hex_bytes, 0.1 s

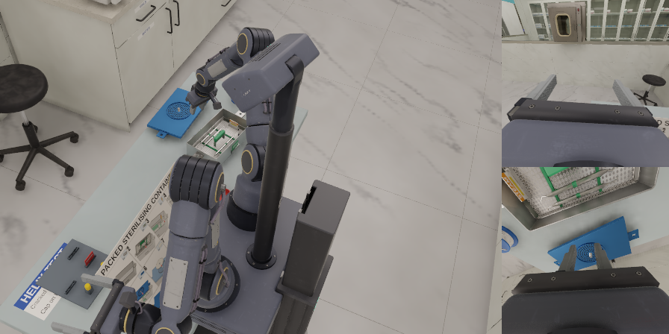R -123 1308 1388, -21 95 22, -73 0 -68, 34. L -312 1002 453, -96 7 26, 27 10 96, 110. Base. Camera 1421, 5 76 65, 100 -6 0

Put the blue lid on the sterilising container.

72F8338948167A0840B06800800800800800800000800800800
